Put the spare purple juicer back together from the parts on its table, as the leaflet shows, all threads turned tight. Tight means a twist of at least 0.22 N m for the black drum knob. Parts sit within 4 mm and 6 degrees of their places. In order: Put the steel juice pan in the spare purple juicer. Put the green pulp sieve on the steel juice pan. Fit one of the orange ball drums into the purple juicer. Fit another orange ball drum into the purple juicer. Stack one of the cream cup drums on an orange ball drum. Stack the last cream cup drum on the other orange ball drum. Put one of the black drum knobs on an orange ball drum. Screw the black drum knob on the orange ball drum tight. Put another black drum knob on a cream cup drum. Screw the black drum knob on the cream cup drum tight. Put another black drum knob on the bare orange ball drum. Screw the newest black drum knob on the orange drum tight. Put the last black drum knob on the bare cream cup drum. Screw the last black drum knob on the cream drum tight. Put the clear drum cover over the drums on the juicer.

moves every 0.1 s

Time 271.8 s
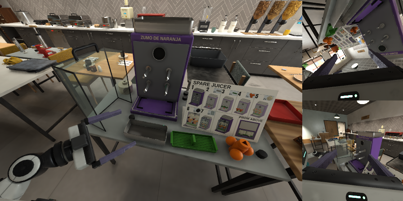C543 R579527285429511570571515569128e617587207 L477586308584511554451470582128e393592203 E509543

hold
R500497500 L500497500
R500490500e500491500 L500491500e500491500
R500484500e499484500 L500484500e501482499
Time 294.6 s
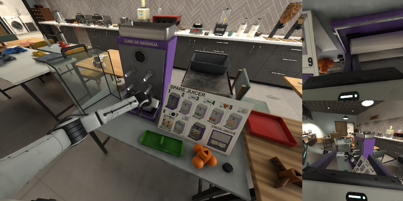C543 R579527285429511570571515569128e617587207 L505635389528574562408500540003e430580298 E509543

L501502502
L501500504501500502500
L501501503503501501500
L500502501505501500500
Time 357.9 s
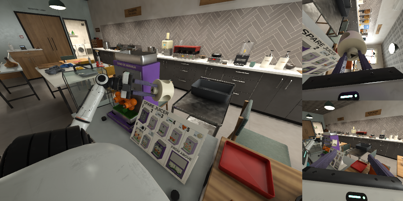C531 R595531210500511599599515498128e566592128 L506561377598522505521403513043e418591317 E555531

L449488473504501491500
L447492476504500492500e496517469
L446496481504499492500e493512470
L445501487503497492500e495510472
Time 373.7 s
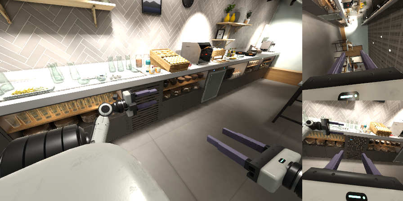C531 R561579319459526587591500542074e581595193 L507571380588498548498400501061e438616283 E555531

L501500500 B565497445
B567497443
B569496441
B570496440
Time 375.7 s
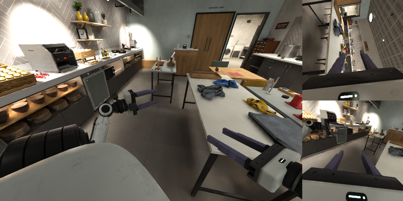C531 R561579319459526587591500542074e582595193 L507571380588499548498400501061e439616284 E555531

L499499499 B533499472
B528499477
B523499481
R499500500 L499500500 B517500485
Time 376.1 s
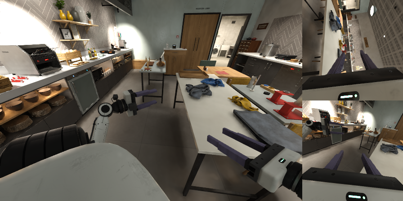C531 R561579319459526587591500542074e583595193 L506571380588499548498400501061e442616286 E555531

L498500500 B511500490
B505500495
hold
hold
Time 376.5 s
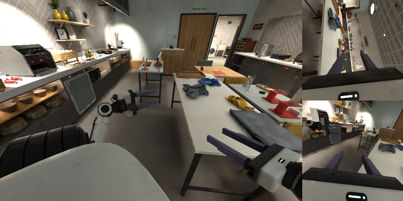C531 R561579319459526587591500542074e583595193 L506571380588498548498400501061e442616286 E555531

hold
hold
hold
E494500
E478501
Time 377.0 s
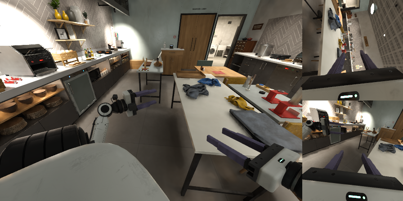C531 R561579319459526587590500543074e583595194 L505571380587499549498400501061e441616286 E554531

E454502
E428503
E402503
E378504
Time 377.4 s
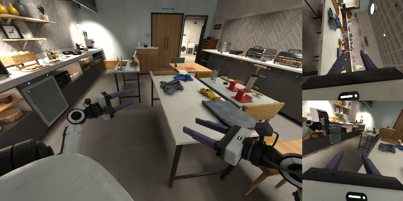C532 R534579332437526573576500565074e589595217 L465571376571498570498400500061e428615269 E539532

E358505
E342506
E332506
E327507
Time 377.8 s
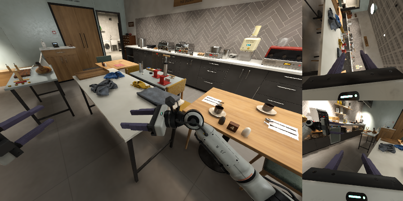C533 R463578332405526519520500598074e577595274 L381570324513498599498400499061e418615216 E501533

E327507
E333506
E343506
E359505
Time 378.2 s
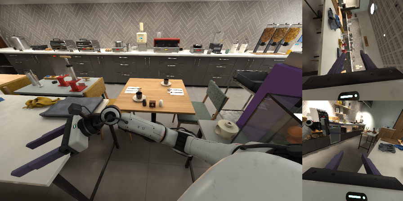C535 R402578280417526450448500586074e525594315 L347570219443498582500400498061e447614164 E459535

E379504
E403503
E430503
E459502
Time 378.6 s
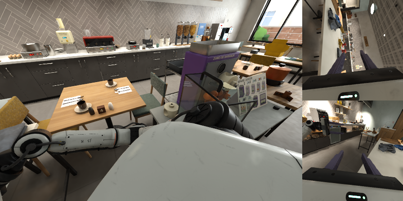C536 R389577234446526420417500556074e486594318 L366569155414498550500400498061e479614148 E434536

hold
hold
hold
hold
hold
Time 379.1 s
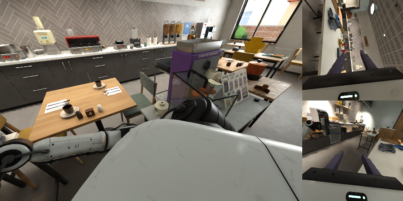C536 R389577223454526415412500547074e477594316 L374569142409498541501400498061e487614147 E428536

hold
hold
Re498491511
Re495481522
R500500500e494476525
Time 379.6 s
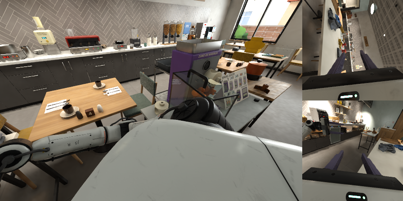C536 R389577223454526415412500547074e476590320 L374569142409498541501400498061e487614147 E428536

Re494475523
Re494473521
Re494473519
R500500501499500500500e496476516
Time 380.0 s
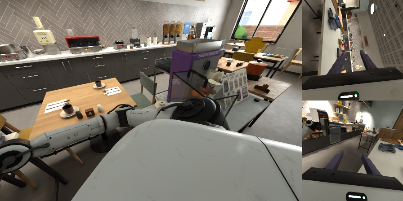C536 R389577223454526415412500548074e473578330 L374569142409498541501400498061e487614146 E428536

R499505504494503497500e505493510
R498511508488507495500
R497518513482511493500
R496521518479515491500
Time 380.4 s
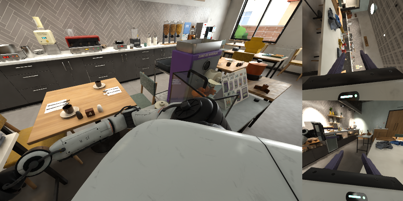C536 R388582226447515416418515555074e479582332 L374569142409498541501400498061e487614147 E428536

R496524524478517490500
R497524529478518491500e533524501
R498525536478519492500e527509510
R499527542480521492500e524502512
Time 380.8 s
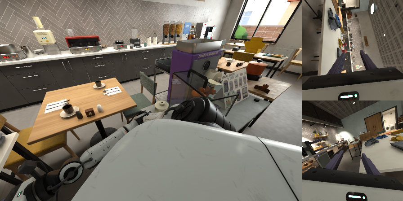C536 R387594241425497434442549565074e493591334 L374569142409499541501400498061e487614146 E428536

R501529550482523493500e530509506
R503531555484524493500e537518498
R507529557486523494500
R509527558489523495500
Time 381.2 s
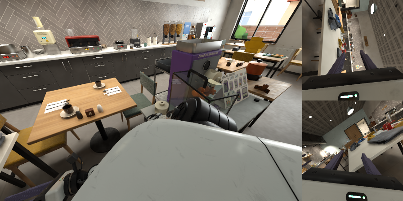C536 R389606262408494462468567567074e508596335 L374569142409498541501400498061e487614146 E428536

R512525558492523496500
R514524559494522497500
R517522558495522497500
R519520558496522497500e521500500
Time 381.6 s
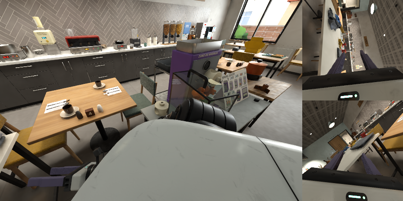C536 R396617291400498499498576565074e521598335 L374569142409498541501400498061e487614146 E428536

R521518558497521497500
R523517559499521497500
R525515558500521497500
R526512557501520497500
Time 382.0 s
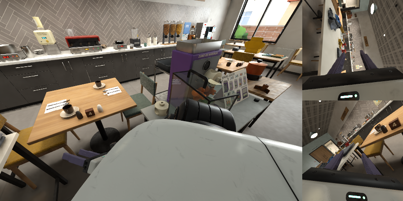C536 R407625317405503530521577561074e529597336 L374569142409498541501400498061e487614147 E428536

R528510557502520496500
R531509557502521496500e512495504
R532507556503521496500
R533504555503520496500
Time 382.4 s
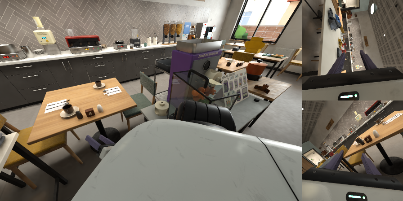C536 R419628339416506554541573555074e535595337 L374569142409499541501400498061e487614147 E428536

R535502555504520496500
R537500554504520496500
R538498553504520495500
R539496552505521494500e505492506
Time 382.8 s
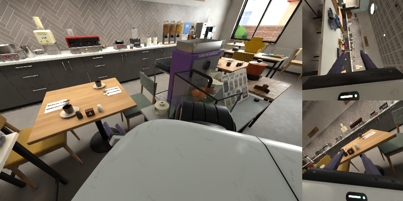C536 R437628366439507579563566542074e540591339 L374569142409498541501400498061e487614147 E428536

R540494551505521494500e503492507
R541493550504521495500e504492506
R543491548503521494500
R544489546503522494500
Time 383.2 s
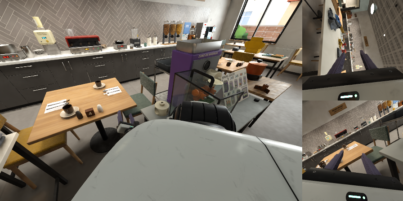C536 R456624387467506594579557524074e542587342 L374569142409498541501400498061e487614146 E428536

R546489544502522494500
R548488543501523493500
R549487541499524493500
R550488538497524494500
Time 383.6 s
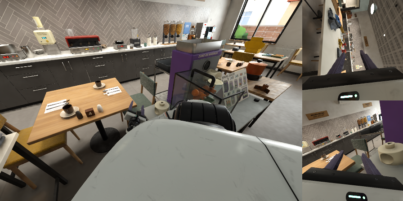C536 R477619406502508600587548494074e543583345 L374569142409498541501400498061e487614147 E428536

R552489535495525494500
R554489532492526494500
R553493526488526496500
R550497520485526497500
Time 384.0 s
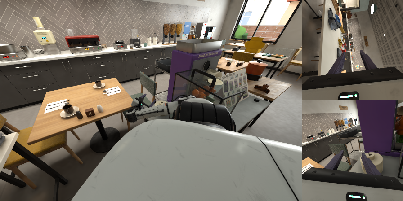C536 R500615419540520589581537455074e544578348 L374569142409499541501400498061e487614147 E428536

R543501513481524499500
R536505507479521502500
R527509501477517504500
R519512497475514506500
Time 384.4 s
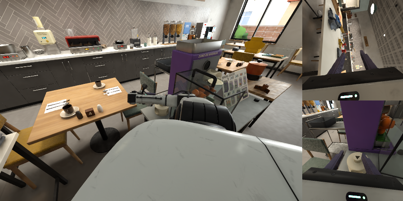C536 R515618421562548562562519424074e542575351 L374569142409498541501400498061e487614146 E428536

R509513493477511508500
R502512492480507508500
R499509493484504507500
R498506495489503505500
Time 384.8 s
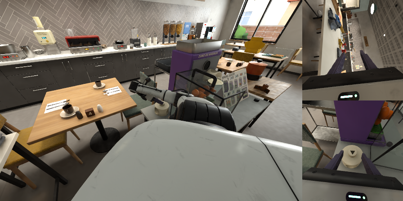C536 R516622418561568541553503415074e538574352 L374569142409498541501400498061e487614146 E428536

R499503497
hold
R500500500500500500500
R500500500
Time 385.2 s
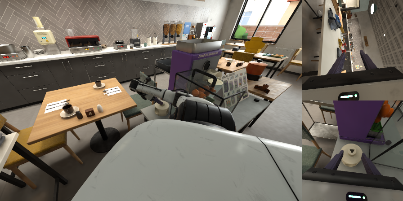C536 R516623418561571536552500414074e538574352 L374569142409498541501400498061e487614147 E428536

hold
Re497510495
Re492522489
Re488527486
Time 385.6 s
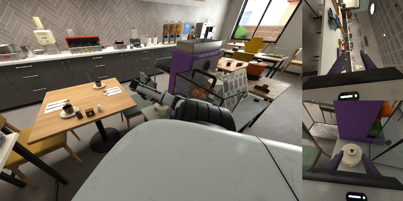C536 R515623418560571536552500414074e536579350 L374569142409498541501400498061e487614147 E428536

Re486527485
Re483525484
Re481523484
Re479521484
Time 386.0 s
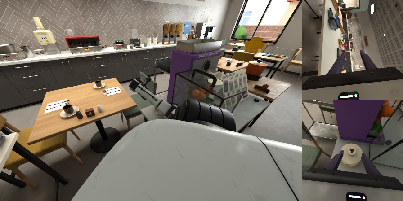C536 R515623418560571536552500414074e529590343 L374569142409499541501400498061e487614147 E428536

Re477520483
Re475517483
Re477513485
hold
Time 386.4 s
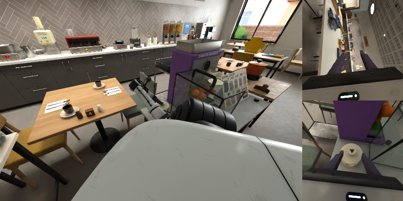C536 R515623418560571536552500414074e518597336 L374569142409499541501400498061e487614147 E428536

hold
R501500500
hold
hold
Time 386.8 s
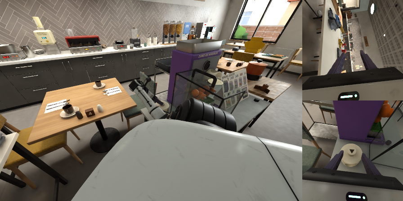C536 R516623418561571537552500414074e518598335 L374569142409499541501400498061e487614147 E428536

R506508505
R512517510
R515520511
R515518510500499500500
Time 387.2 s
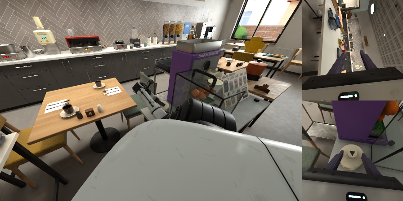C536 R521630421561571536552500414074e520598335 L374569142409498541501400498061e487614146 E428536

R512515508
R509511506
R505505503
hold
